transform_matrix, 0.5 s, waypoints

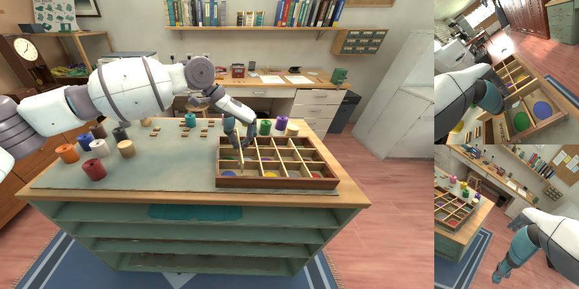R 511 -557 336, 0 0 -100, 100 0 0, 119, tips 21 -14 152, 30 130 154, 6 130 155. L 697 -40 101, -3 -7 -100, -1 100 -7, 0, tips 21 -47 153, 29 -68 154, 6 -67 155. Base. Head 4 38. Camera 262 6 431, 79 6 -61, 7 -100 0
right matrix: 0.000 1.000 0.000 0.511 1.000 0.000 0.000 -0.557 0.000 0.000 -1.000 0.336; gripper: 0.119; thumb: 0.021 -0.014 0.152; index: 0.030 0.130 0.154; middle: 0.006 0.130 0.155
left matrix: -0.999 -0.010 -0.033 0.697 -0.008 0.998 -0.069 -0.040 0.033 -0.068 -0.997 0.101; gripper: 0.000; thumb: 0.021 -0.047 0.153; index: 0.029 -0.068 0.154; middle: 0.006 -0.067 0.155
base: 0.000 0.000 0.000
head: 0.070 0.657

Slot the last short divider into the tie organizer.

left matrix: -0.999 -0.001 -0.035 0.697 0.001 0.998 -0.068 -0.040 0.035 -0.068 -0.997 0.098; thumb: 0.022 -0.057 0.150; index: 0.029 -0.062 0.152; middle: 0.006 -0.062 0.153
base: 0.000 0.001 0.001
head: 0.067 0.657
